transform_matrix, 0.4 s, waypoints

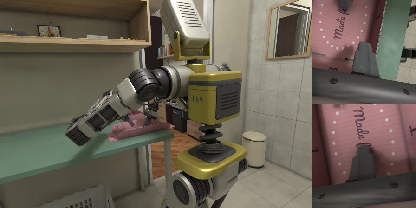R 442 19 17, 7 51 -86, 99 -12 1, 0. L 399 122 74, -5 -52 -85, -99 13 -2, 0. Base. Camera -424 482 372, 82 -53 -20, -55 -83 -5
right matrix: 0.098 0.993 0.072 0.442 0.850 -0.121 0.512 0.019 0.517 0.011 -0.856 0.017; gripper: 0.000
left matrix: -0.121 -0.992 -0.046 0.399 -0.843 0.128 -0.522 0.122 0.524 -0.024 -0.852 0.074; gripper: 0.000
base: 0.000 0.000 0.000

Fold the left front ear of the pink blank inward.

right matrix: 0.105 0.993 0.061 0.441 0.859 -0.122 0.497 0.019 0.501 0.000 -0.866 0.002
left matrix: -0.111 -0.992 -0.062 0.362 -0.858 0.127 -0.497 0.193 0.501 -0.002 -0.865 0.069
